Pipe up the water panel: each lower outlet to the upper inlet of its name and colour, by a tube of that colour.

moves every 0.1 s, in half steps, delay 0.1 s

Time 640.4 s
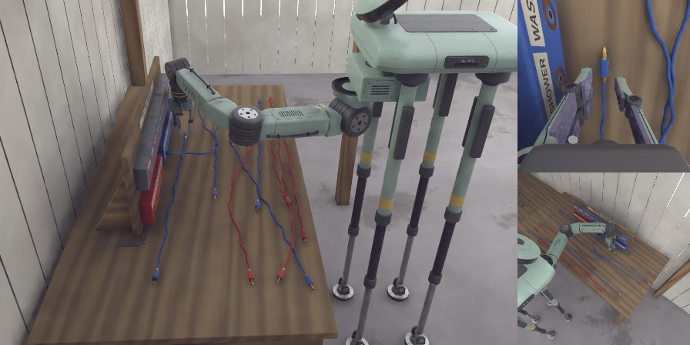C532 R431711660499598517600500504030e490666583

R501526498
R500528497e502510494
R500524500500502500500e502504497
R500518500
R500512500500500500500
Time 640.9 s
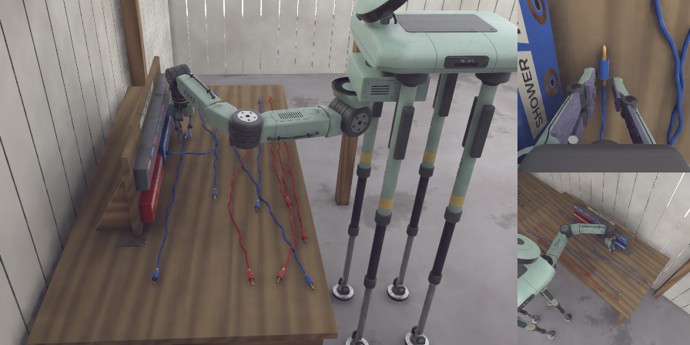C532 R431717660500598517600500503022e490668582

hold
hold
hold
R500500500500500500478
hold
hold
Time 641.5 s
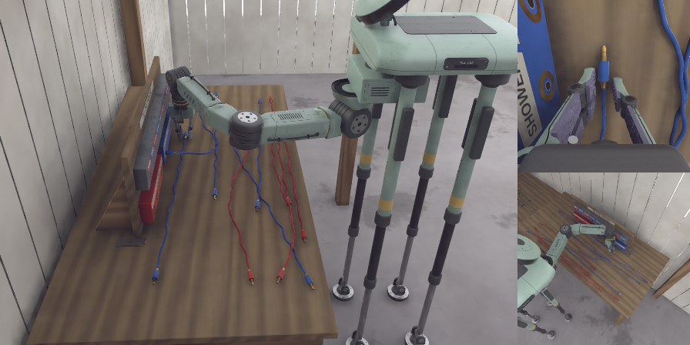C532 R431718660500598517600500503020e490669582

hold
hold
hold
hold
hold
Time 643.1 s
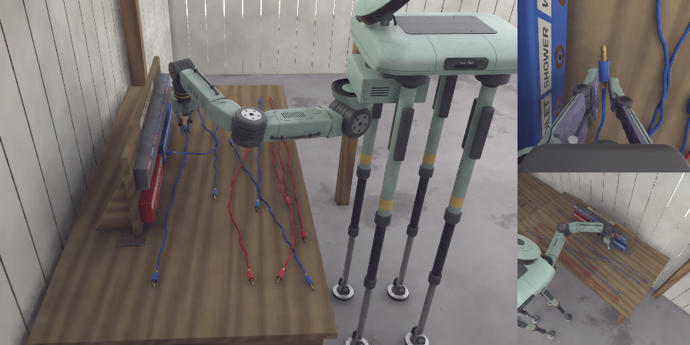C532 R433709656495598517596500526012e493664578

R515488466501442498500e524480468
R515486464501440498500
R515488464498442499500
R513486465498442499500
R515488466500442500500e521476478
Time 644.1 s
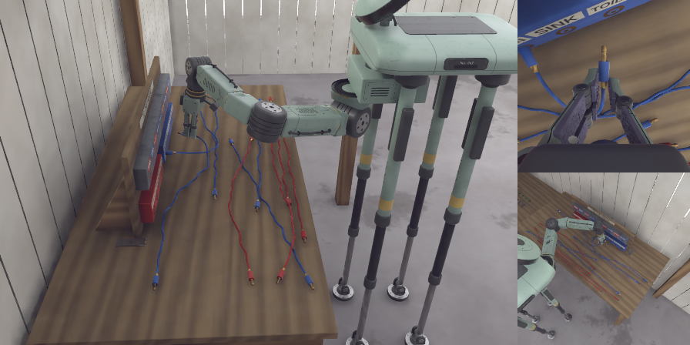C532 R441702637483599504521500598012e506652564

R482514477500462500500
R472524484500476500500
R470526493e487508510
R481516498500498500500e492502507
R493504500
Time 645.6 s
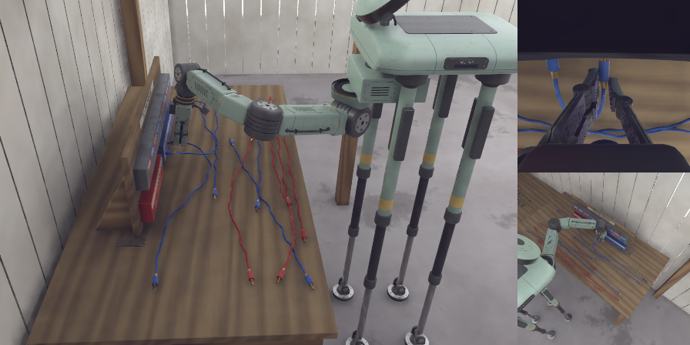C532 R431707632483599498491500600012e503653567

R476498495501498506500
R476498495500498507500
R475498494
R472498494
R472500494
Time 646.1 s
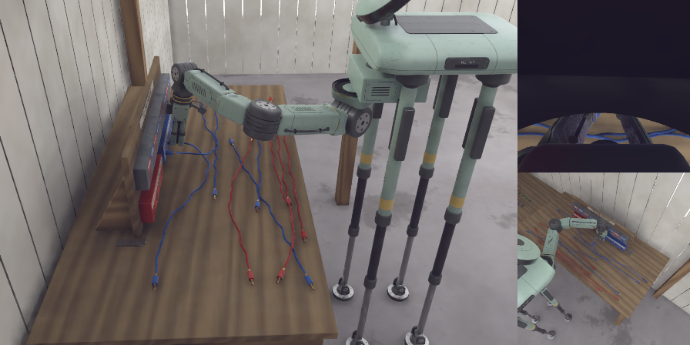C532 R428707631483598498491500600012e502654568

hold
hold
R486500495500500507500
R494502498500500503500e504492498
R500502500500498500500
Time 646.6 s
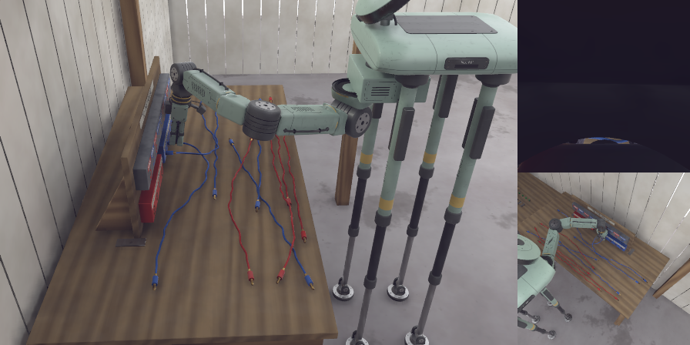C532 R428707631483599498491500600012e502653568

R504502501501498498500
R504502501500500497500
hold
hold
R506502499500500497510
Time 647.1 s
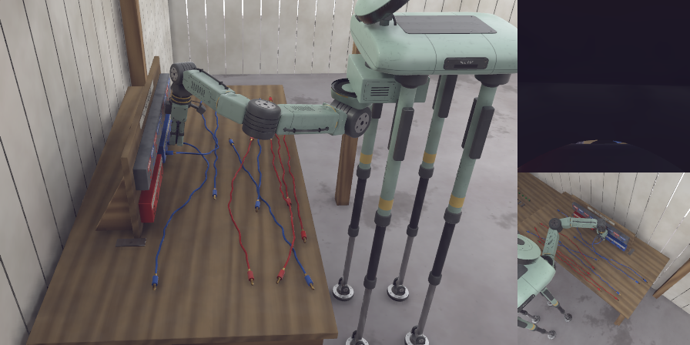C532 R428707632483599498491500600012e502653568

R506502499500500497508
hold
R502500501
R502498501500500500510
R513486500
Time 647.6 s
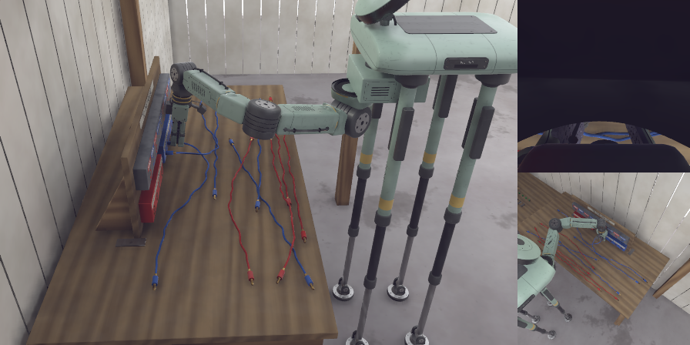C532 R429707632484599498491500600020e502653568

R525472496500496500500
R538466486500484500500
R545470473500472500500
R544484458500460500500e539476467
R538496446500450500500e541476468
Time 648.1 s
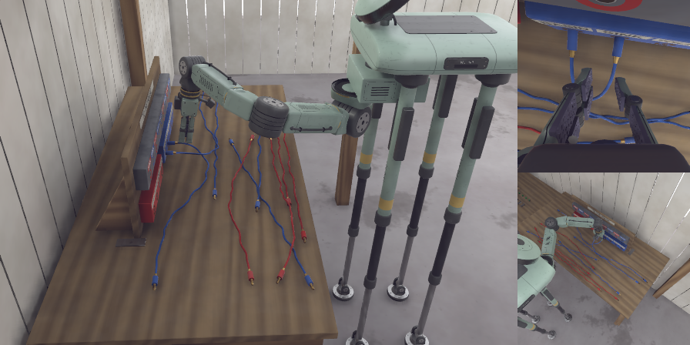C532 R438700628484599496476500597030e507649564

R537504440501444498500e541482468
R537506437501442498500e539490467
R537508437500442500500e532516464
R534508438498444499500e528522466
R534508438498442499500e534506471
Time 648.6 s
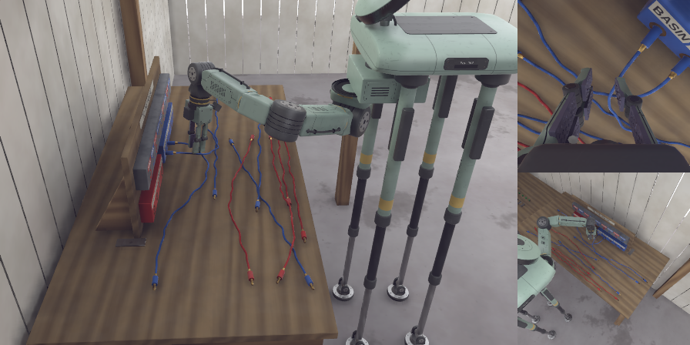C532 R449702609488599488427500568030e519648553

R535506439500442500500e539492474
R537506437500442500500e540490477
R535508436498442499500e542488477
R534508438498444499500e540490480
R533510439500448500500e540496480
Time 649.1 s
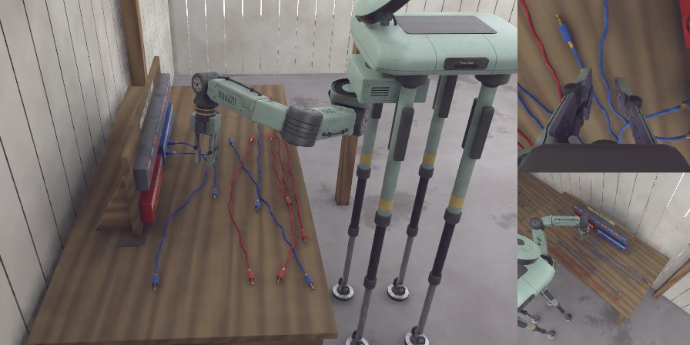C532 R458704593496599483402500521030e531645546

R533518442500454500500e540500480
R529526447498462499500e537504480
R524530458498478499500e529508484
R517530470500492500500
R508518486500498500500
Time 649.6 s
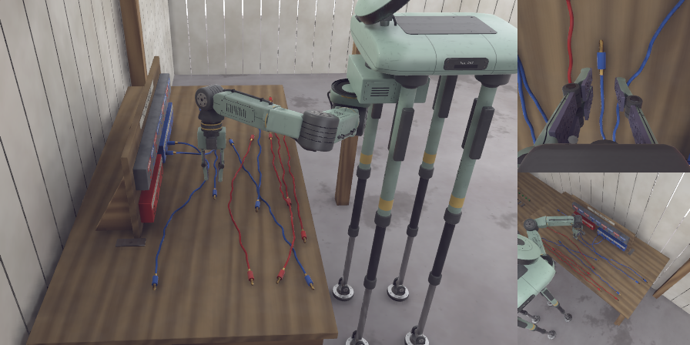C532 R465710581501598482400500493030e539646542

hold
hold
R500510497500500500492
R499522494
R499528494500498500500
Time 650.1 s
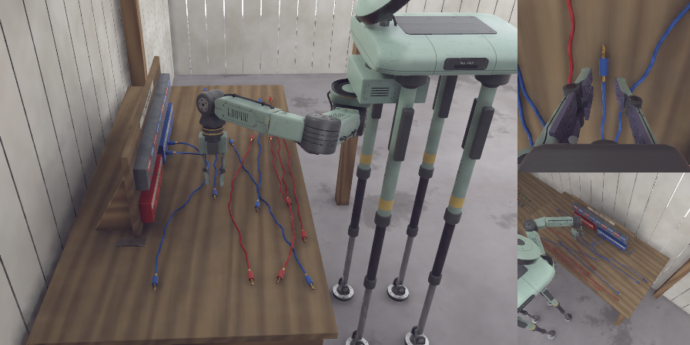C532 R466712579501598483400500493027e540648540

R500528497
R501524498
R500516500
R500508500
hold
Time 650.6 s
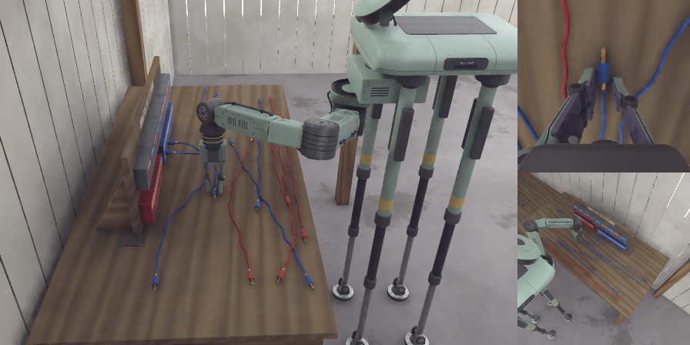C532 R466718579501598483400500492022e540651539

R500502500500500500478
hold
hold
hold
hold
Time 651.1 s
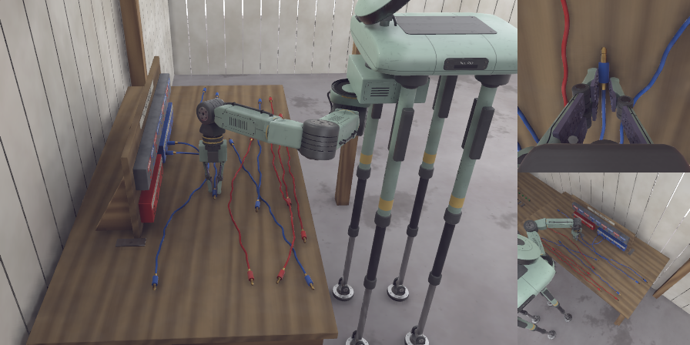C532 R466718579501598483400500492013e540651539

hold
hold
hold
hold
hold
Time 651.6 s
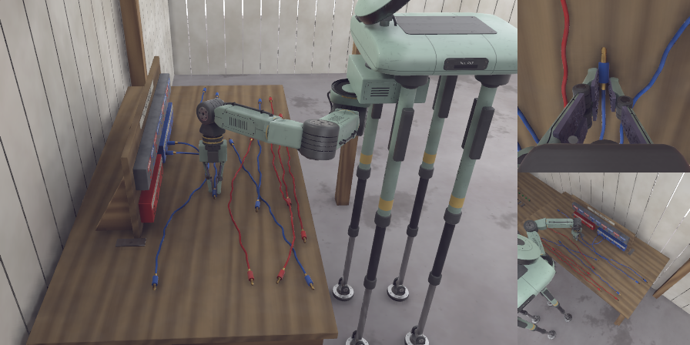C532 R466718579501598483400500492012e540651539

R500482503500502500500
R497462510500506500500e500478507
R491456528500518500500e488476513
R483460550500532500500e471482518
R476470569500544500500e458490523
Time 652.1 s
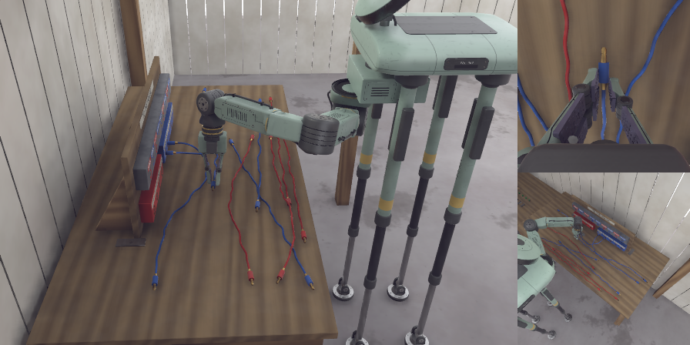C532 R464710585499598483400500505012e537647542

R472476581500552500500e450494527
R470480587500558500500e443500533
R469480589500558500500e445500534
R470482590500558500500e445502537
R470484590502558501500e447504538
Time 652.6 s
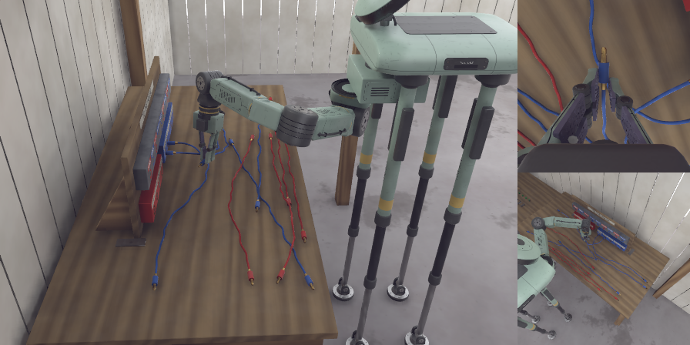C532 R457705605492598484413500549012e526647548

R469488592502560501500e446508539
R469490592500560500500e445506544
R470492590500558500500e448508546
R469494589502558501500e450512547
R467496588502558501500e451514549
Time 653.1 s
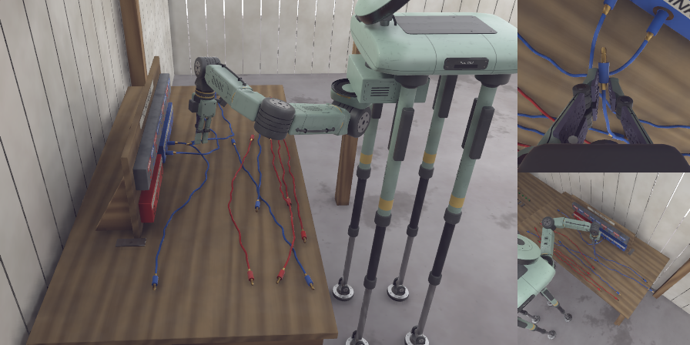C532 R448702630485598491452501587012e511648560

R465498581502554501500e455512551
R460508567500544500500
R456520549500534500500
R458526529502520501500
R466526509
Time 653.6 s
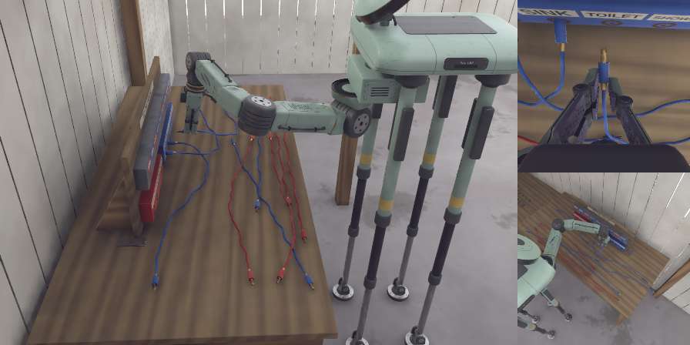C532 R438704648483599498491501600012e499652573

R480516500502502501500
hold
hold
R501500498
hold
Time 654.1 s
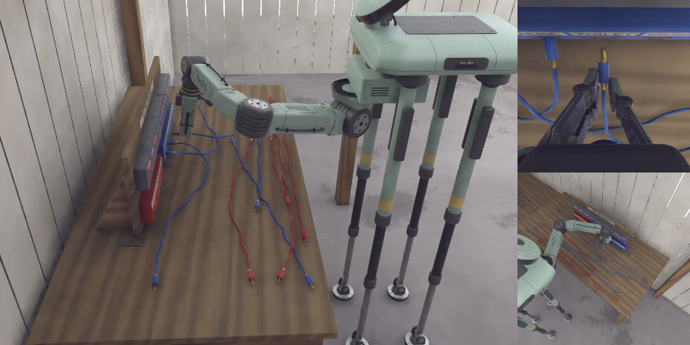C532 R434707648483598499493500600012e497655575

hold
R494500501
R487500500
R483502500
R481500498
R481500498499500502500
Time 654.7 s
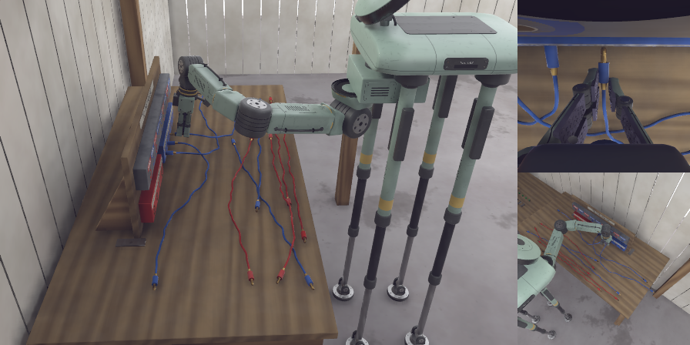C532 R431707648483599499493500600012e496656577

R480500497499498504500e497494508
R478500496e498494506
R475500494499498504500e498496506
R476498495500498507500
R473498492
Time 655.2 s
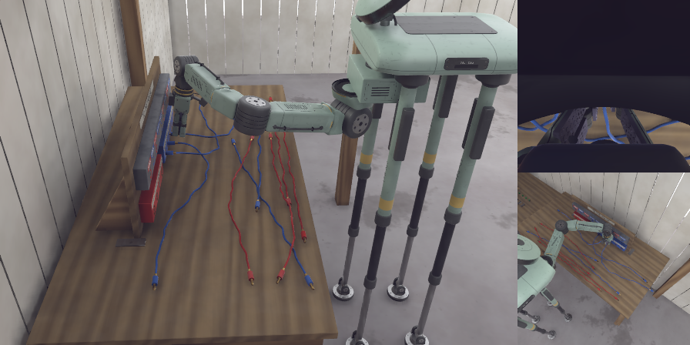C532 R428707648482598498492500600012e495655578

R470498493
R470498493
hold
hold
R485500496500498507500
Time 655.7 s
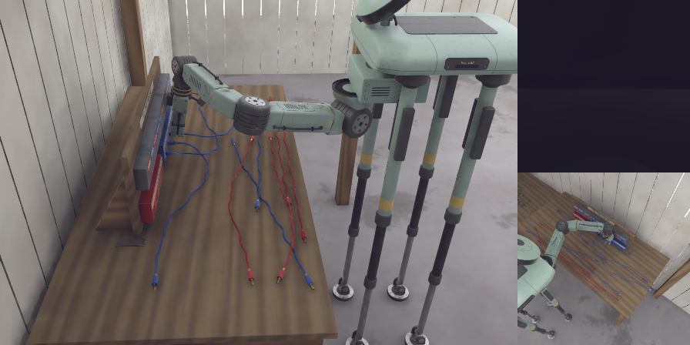C532 R427707648483599499492500600012e494656579

R494500498499498504500
R500502500500498500500
R504502501
R504502501
R504502501500500497500
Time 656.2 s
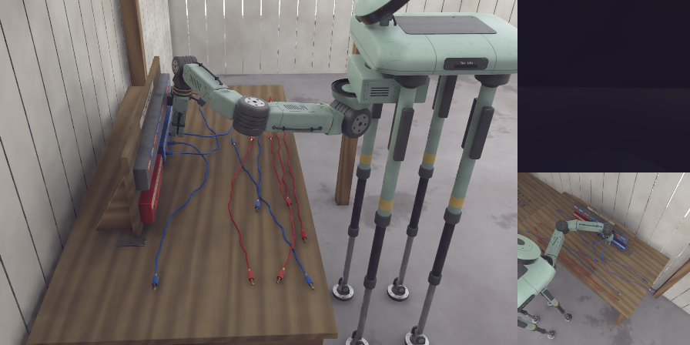C532 R427707648482598499492500600012e494656579

hold
hold
R504502501501500498510
R504502501501500498508
hold
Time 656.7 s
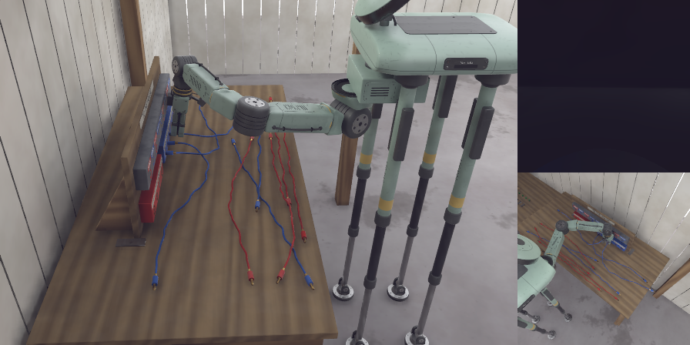C532 R427707648483599499492500600017e495656579

hold
R503498500498500499509
R514484501
R527472498500498500500
R543466479500488500500e524474471
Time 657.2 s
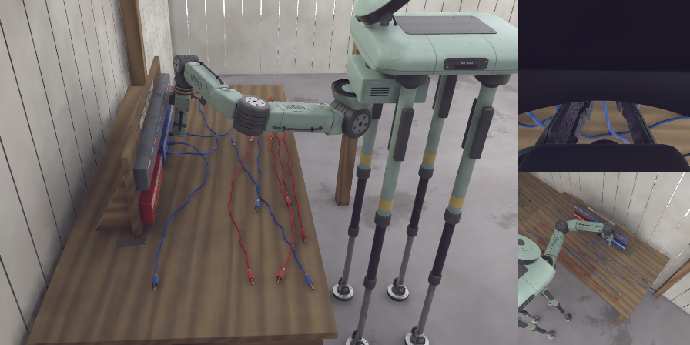C532 R430705648483599499491500600029e495654578

R557470460500480500500e537470453
R567482437500468500500e549478437
R569494417500460500500e559486427
R573502405501454498500e570488423
R574506401501450498500e579488424
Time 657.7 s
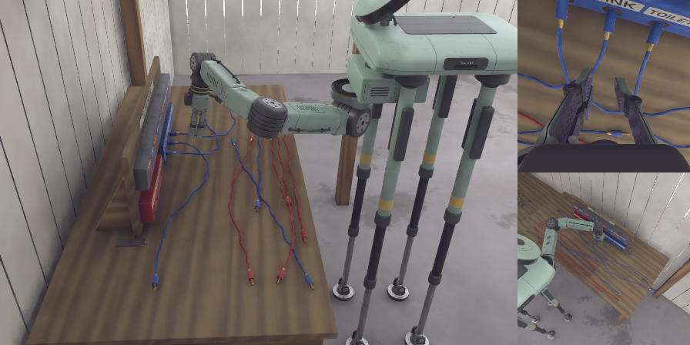C532 R446700633483598494466500594029e506649565

R575508399500448497500e584490428
R576508397500448497500e589490434
R578506396498448499500
R575506399498450499500
R575508399500450497500
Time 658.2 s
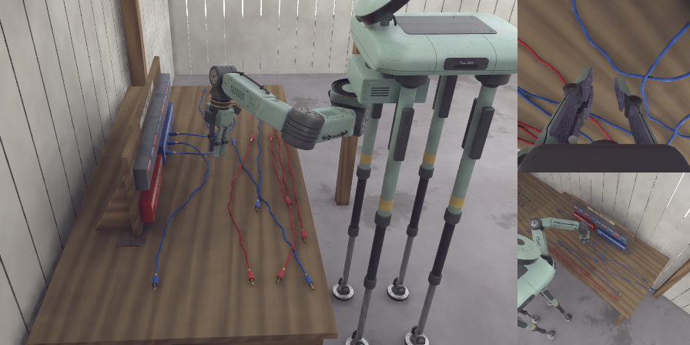C532 R466702606487598488427499569029e529647546

R574508398501450498500e608498458
R574506398500450500500
R576506397498448499500
R573508402500452497500
R567512407500456497500e601506488
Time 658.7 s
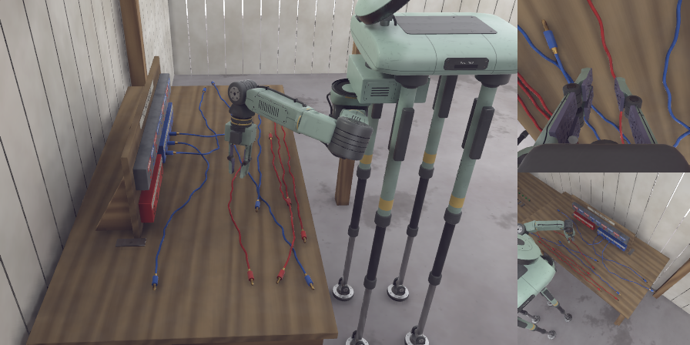C532 R488704577495599484403499525029e565649534

R559518421498464499500e585506496
R549522434498472499500e571512498
R533526455498486499500e547518497
R522528471498494499500e532516497
R511518486e516506499
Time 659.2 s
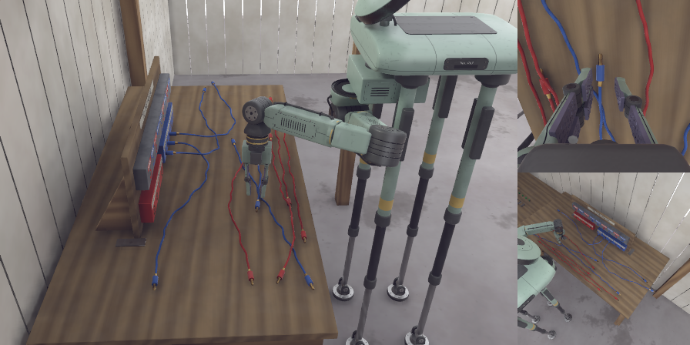C532 R499709562499599483400500504029e581652533

hold
hold
hold
R499504494507500500492
R498508489513502500500
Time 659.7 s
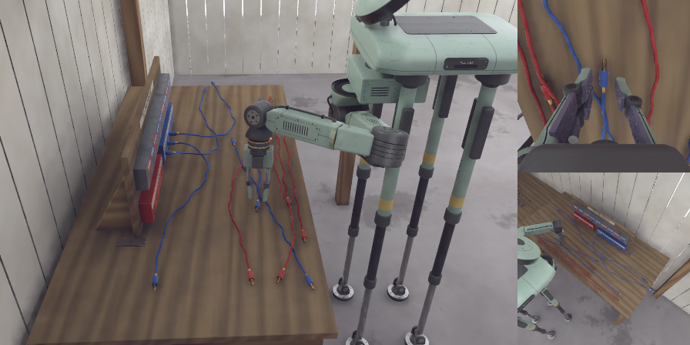C532 R500711561499599483400500504029e583652533

R499512484516502499500
R499516484518502499500
R500520487516502499500
R500526490510502500500
R499524494
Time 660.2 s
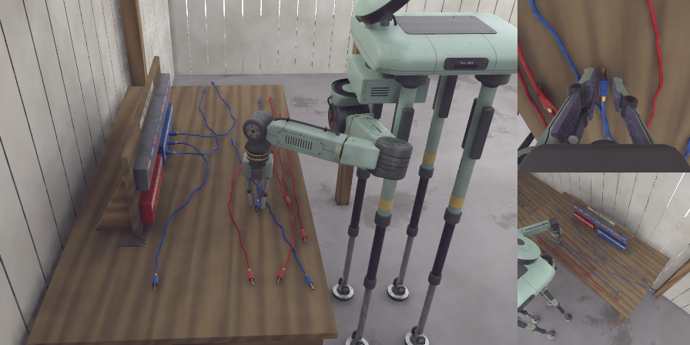C532 R500716557500600498400500506021e586661532

R501518498
R500508500
hold
hold
hold
R501500508
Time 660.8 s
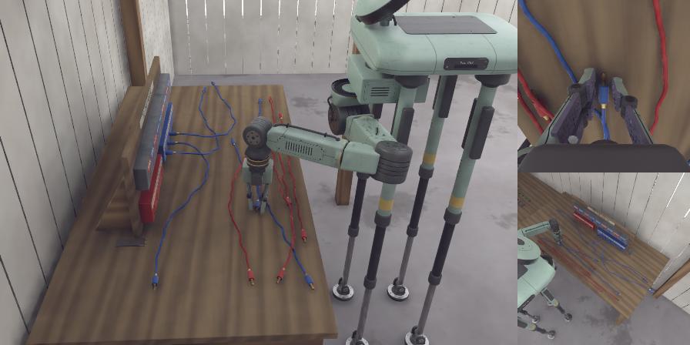C532 R500719556500600498400500506021e586663532

R502500514
R501500518
R502500521500500500503
R500500523e493494500
R500500523e493494500
